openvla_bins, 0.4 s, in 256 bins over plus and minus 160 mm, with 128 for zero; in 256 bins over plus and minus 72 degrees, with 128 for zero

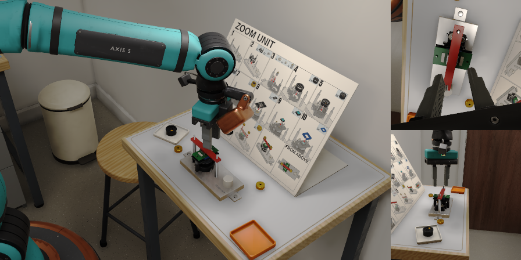R 39 21 1112, 1 79 62, 48 -55 69, 34. Camera 814, -1 -79 -62

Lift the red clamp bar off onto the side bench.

124 140 140 128 144 141 78
